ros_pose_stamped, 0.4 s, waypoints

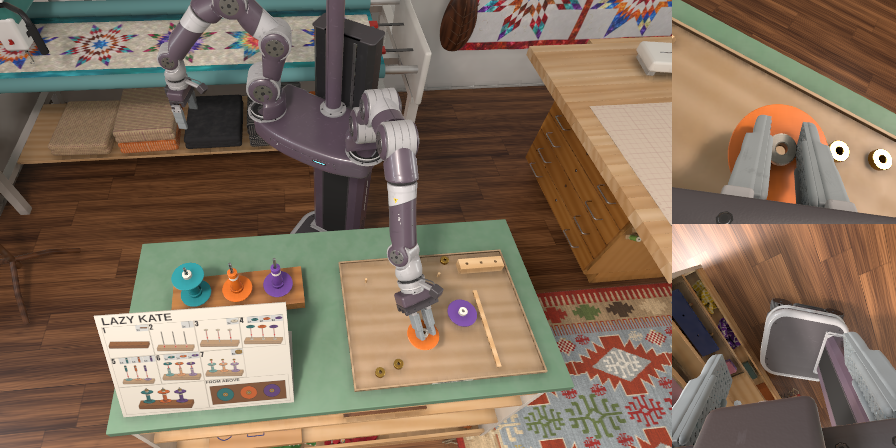R 205 -417 1031, 0 0 -100, -93 -38 0, 94. L 477 589 954, 40 58 -71, 83 -56 1, 23. Base. Camera 993 588 2021, -53 -28 -80, -50 87 2
right_pose: {position: {x: 0.2046, y: -0.4170, z: 1.0310}, orientation: {x: 0.830, y: -0.558, z: 0.000, w: 0.003}}
right_gripper: {position: 0.0940}
left_pose: {position: {x: 0.4772, y: 0.5886, z: 0.9537}, orientation: {x: -0.816, y: -0.433, z: -0.340, w: 0.176}}
left_gripper: {position: 0.0225}
base: {forward: 0.0000, left: 0.0000, turn_left: 0.000}

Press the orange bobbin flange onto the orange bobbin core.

right_pose: {position: {x: 0.2045, y: -0.4175, z: 1.0308}, orientation: {x: 0.830, y: -0.558, z: 0.000, w: 0.002}}
left_pose: {position: {x: 0.5165, y: 0.4549, z: 1.0195}, orientation: {x: -0.856, y: -0.349, z: -0.355, w: 0.140}}
left_gripper: {position: 0.0005}
base: {forward: 0.0001, left: 0.0002, turn_left: 0.000}
